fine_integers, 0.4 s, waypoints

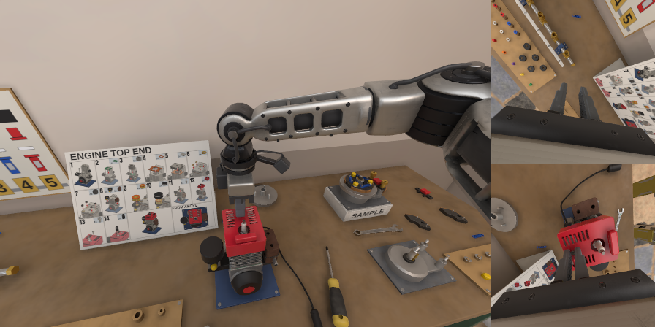R 430 -48 213, 0 0 -100, -100 5 0, 8. L 415 513 316, 23 18 -96, 70 -72 3, 24. Base. Camera 128 -14 542, 82 -13 -55, -16 -99 0
43037,-4828,21298,-21675,22723,-50,758,41509,51259,31568,-28005,-11459,-4340,2351,0,0,0

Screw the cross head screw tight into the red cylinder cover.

43032,-4821,21240,-26669,16567,-42,2258,41513,51256,31564,-28007,-11457,-4343,2351,1,0,1
